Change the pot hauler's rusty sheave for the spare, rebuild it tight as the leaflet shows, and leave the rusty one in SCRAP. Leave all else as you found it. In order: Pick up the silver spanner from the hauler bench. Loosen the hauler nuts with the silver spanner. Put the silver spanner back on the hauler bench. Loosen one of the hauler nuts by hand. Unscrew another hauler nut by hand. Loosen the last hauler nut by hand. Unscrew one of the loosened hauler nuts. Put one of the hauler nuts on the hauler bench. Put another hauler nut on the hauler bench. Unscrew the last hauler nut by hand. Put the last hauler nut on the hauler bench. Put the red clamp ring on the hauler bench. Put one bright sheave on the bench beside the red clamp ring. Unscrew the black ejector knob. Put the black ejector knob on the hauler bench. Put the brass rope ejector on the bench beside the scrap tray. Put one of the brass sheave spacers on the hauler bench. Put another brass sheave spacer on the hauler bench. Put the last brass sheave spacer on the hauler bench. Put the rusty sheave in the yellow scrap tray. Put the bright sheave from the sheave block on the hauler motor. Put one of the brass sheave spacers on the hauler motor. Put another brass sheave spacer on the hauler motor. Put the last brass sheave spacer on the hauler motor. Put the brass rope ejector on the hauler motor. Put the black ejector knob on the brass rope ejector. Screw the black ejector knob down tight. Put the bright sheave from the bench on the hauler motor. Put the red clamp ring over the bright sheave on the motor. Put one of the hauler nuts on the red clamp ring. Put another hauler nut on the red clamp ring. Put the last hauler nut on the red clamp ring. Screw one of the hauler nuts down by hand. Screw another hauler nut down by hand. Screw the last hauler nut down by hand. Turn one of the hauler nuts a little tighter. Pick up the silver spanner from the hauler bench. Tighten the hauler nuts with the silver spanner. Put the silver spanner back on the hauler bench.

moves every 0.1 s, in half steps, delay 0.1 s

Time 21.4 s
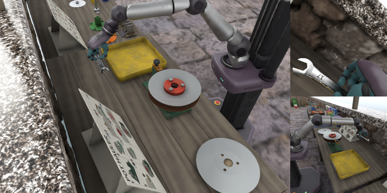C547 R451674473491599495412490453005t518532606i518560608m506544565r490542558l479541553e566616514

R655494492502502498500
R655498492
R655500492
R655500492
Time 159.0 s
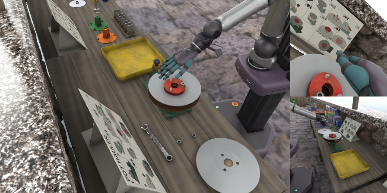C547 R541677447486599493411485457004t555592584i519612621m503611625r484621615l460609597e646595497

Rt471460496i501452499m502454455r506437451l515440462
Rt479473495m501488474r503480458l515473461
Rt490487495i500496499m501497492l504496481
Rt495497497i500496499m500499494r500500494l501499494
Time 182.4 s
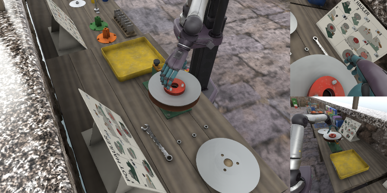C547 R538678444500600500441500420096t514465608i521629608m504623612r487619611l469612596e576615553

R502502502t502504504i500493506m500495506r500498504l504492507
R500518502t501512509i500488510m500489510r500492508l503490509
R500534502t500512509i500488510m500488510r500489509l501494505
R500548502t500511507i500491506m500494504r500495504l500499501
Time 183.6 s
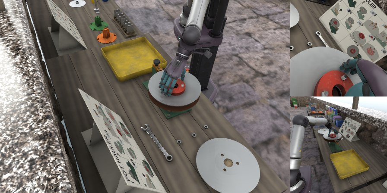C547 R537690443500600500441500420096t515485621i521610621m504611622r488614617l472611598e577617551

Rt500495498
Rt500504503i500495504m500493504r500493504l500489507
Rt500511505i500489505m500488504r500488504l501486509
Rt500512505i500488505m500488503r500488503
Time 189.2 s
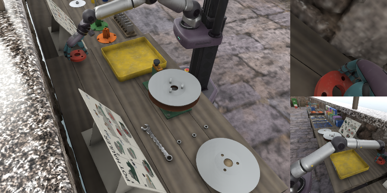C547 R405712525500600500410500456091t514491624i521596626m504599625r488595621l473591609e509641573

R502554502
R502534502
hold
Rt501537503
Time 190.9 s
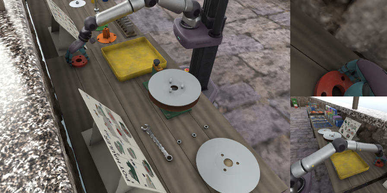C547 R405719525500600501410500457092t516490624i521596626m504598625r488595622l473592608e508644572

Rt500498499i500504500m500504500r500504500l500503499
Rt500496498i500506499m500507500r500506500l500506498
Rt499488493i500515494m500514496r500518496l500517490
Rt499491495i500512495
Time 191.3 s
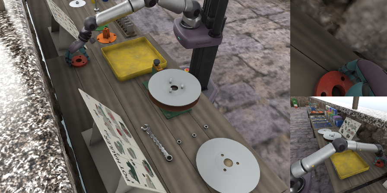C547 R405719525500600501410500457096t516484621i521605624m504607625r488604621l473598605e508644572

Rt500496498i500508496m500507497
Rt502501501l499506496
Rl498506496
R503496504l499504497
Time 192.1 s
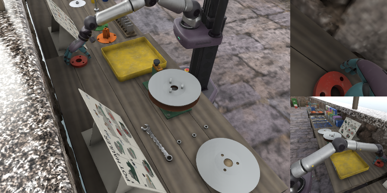C547 R405717525500600500410500457096t515481619i521613620m504614622r488615618l472611597e508643572

R502468502
hold
hold
hold
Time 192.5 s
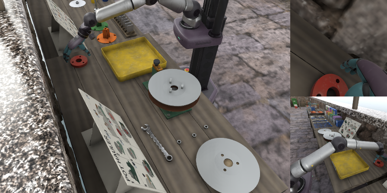C547 R405713525500600500410500457096t515481619i521613620m504614622r488615618l472611597e509641573

hold
Ri499500500m500498500
Rt500502501i498498502m500478500r500489502l500498502
Rt500504503i496495503m501449488r500454498l501479509
Rt500506503i495493503m502440466r502431471l505442500
Rt500506502i496494502m502456459r502444451l506433472
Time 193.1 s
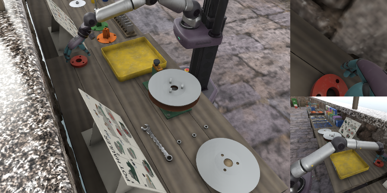C547 R405713525500600500410500457094t515483621i518610622m504574616r487581619l473596605e509641573

Rm502482471r503475458l505455456
Rr501495480l502486465
Rm500498493r500499495l500500486
Rm500499495r500500495l501500495
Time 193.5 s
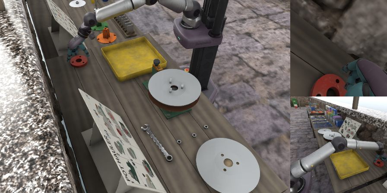C547 R405713525500600500410500457072t515488623i515606624m506544580r490540572l478538566e509641573

Rl501501497
Rr500500498l501500498
Rr500500499e491500518
Rr500500499e484500527
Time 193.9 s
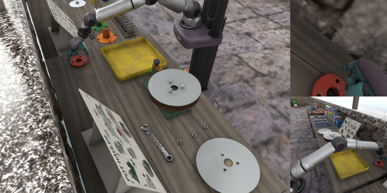C547 R405713525500600500410500457071t515488623i515606624m506543575r490540567l479539560e509641573

Re482498536
Re482502536
R502492502t500511502i500490502e483502533
R502474502t501517499i500483499e490498526
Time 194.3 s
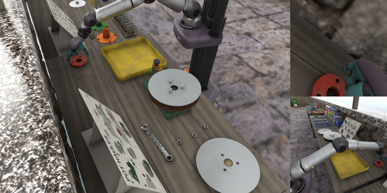C547 R405713525500600500410500457071t515488623i515606624m506543575r490540566l479539560e507641577

R502448502t500517496i500485497
R501414504498496502500t500513489i500488488
R503388504496492503500t501512485i501489484
R505368503497490505500t501510494i500495497m500500499
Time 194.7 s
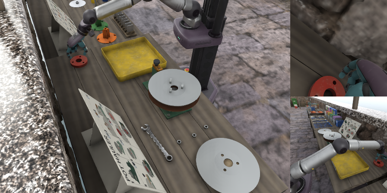C547 R405707525500600500410500457041t515508619i515586620m506543575r490540566l479539560e506639581

R510360500495488505500t500515497i502485494m500500497r500500498l500501498
R531366493495486505500t499502499i500497499m500500499r500500499l500501500
R560382482495484505500t500511495i502487493m500500498r500501498l500500498
R594416468495484505500t500494496i499507497m500500502r500500501l500500501
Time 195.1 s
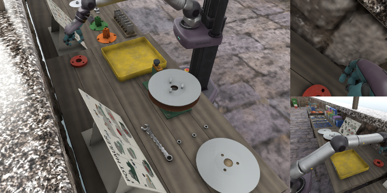C547 R407684525497600497413496450022t516521610i516572610m506543573r490540565l479540559e511630584

R618450457495486505500
R634478451495488505500
R640492452495488505500
R642496451495488505500
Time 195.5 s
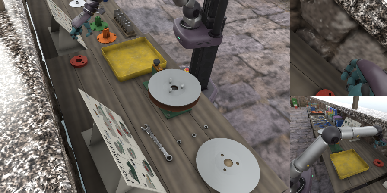C547 R424676517494600494417492444029t516517607i516578607m506543575r490540566l479539560e524615587

R642498451495488505500
R641498449497488505500
R641500449497488505500
R641500449497486505500
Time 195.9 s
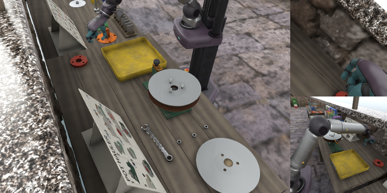C547 R445676509492599491421488439030t516516607i516578607m506543575r490540566l479539560e538606588

R641500449495486505500
R639498450494486503500
R639498450494488503500
R639498450496488503500
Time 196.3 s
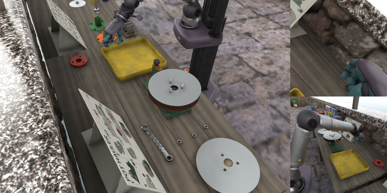C547 R464676501490599489426485435030t516516607i516578607m506543575r490540566l479539560e546601588

R641498449497488505500
R642498451497488505500
R642498451495488505500
R639498450495488505500
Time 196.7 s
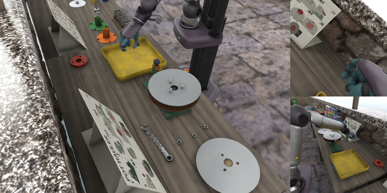C547 R488676491488598486431481430030t516516607i516578607m506543575r490540566l479539560e560597588

R639498450495488505500
R639498450495488505500
R641498449495488505500
R641498449497488505500
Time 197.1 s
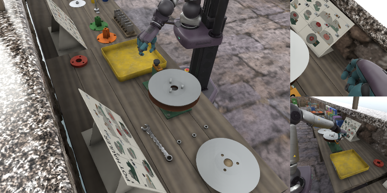C547 R509676483486597482436478426030t516516607i516578607m506543575r490540566l479539560e569596587

R641500449497486505500
R639500450497486505500
R637500450495488505500
R632498453494488503500
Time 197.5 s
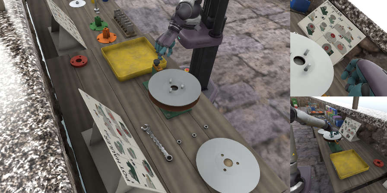C547 R528676475485597480442475423030t516516607i516578607m506543575r490540566l479539560e575596586

R622500457494490503500
R592508468496490503500
R561520479
R531520491498496502500
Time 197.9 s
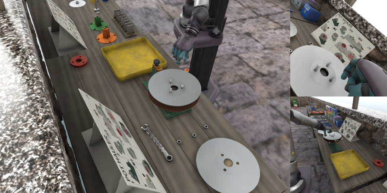C547 R549677467485596476447472420030t516516607i516578607m506543575r490540566l479539560e581597582

hold
hold
hold
hold
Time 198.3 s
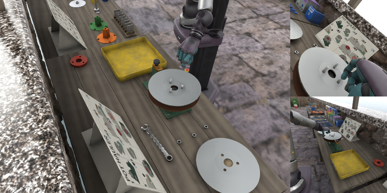C547 R551679466484596476448471419030t516516607i516578607m506543575r490540566l479539560e583598581

hold
hold
hold
R498498502
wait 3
Ri504494504m500494502
Ri505492505m500499507
Ri504491504m499505512
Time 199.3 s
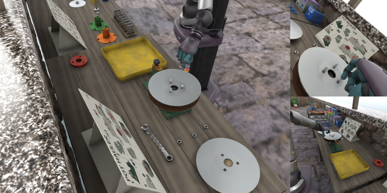C547 R551679466484596476448471419026t516516607i518575610m506540576r490540566l479539560e583598581

Ri502507504m499506513
Ri501512504m499507512
Ri500512503m500509512
Ri500508503m500510512
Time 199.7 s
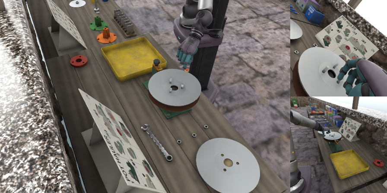C547 R551679466484596476448471419033t516516607i521580616m505548592r490540566l479539560e583598581

Ri500506503m500512511
Ri500505503m500513510
Ri500506502m500515509
Ri500506502m500516508
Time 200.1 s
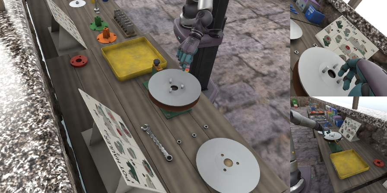C547 R551679466484596476448471419043t516516607i521588619m505561606r490540566l479539560e583598581

Ri500507501m499517506
Ri500506501m499518505
Ri500506501m499519503
R500502502i500506501m500515502
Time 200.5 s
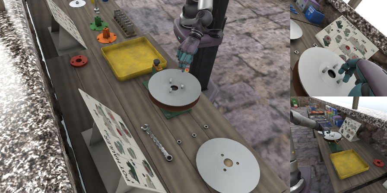C547 R551679466484596476448471419058t516516607i521596621m504583615r490540566l479539560e583598581

R500510502i500506500m500511502
R500520502i501507500m500507503
R502530502i501507499m500506503
R502534500i501507499m500506502
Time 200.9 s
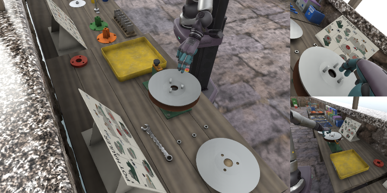C547 R551680466484596476448471419071t516516607i522605622m504600619r490540566l479539560e583598581

R502534500i500507498m500507502
R502534500500500498500i500506498m500507501
R500536502i500506498m500507501
R500536502i500505498m500507501
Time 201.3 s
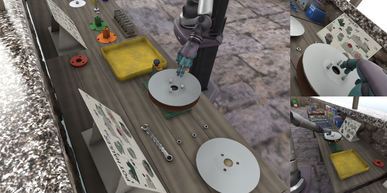C547 R551686466484596476448471419080t516516607i522614620m504609622r490540566l479539560e585599578

R500534502500500500500i500505498m500507501
R498534500m500507500
R495528493m500507499
R489522484m500505499
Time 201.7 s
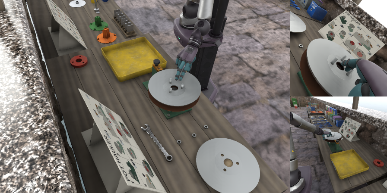C547 R551692466485596476448472419089t516516607i522621617m504619622r490540566l479539560e588602574

R483512474
R479504471
R481502473502500498500
R484498478506500497500
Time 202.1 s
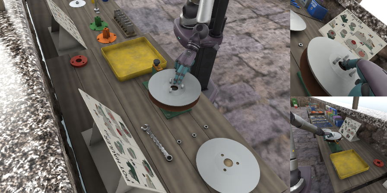C547 R549694462485596476448472419091t516516607i522621617m504623622r490540566l479539560e587604569

R490498488515500491500
R495496495522500486500
R498494498531500480500
R498490500536500475500
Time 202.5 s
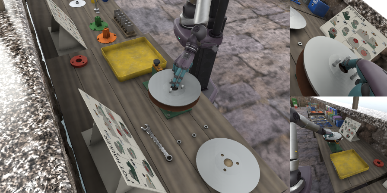C547 R547695460488598482447478418091t516516607i522621617m504623622r490540566l479539560e579604568

R500486500540500473500
R502478502542498472500
R502472502540498473500
R502472502538498475500i501500500
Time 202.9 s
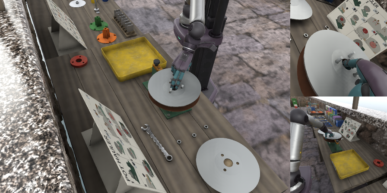C547 R547694460500600501445501416092t516515607i522621617m504623622r490540566l479539560e567606566

R502474502531498478500
R505480503524498484500i503499500
R505488503516498489500i505499500
Ri506500500
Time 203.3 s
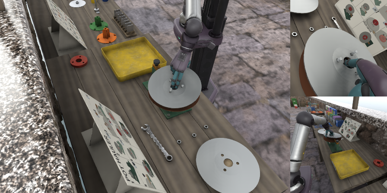C547 R548690461511598517447520418093t516515607i522624615m504623622r490540566l479539560e561610562

Ri506500500
hold
hold
Rt499502500i491478511m499473504
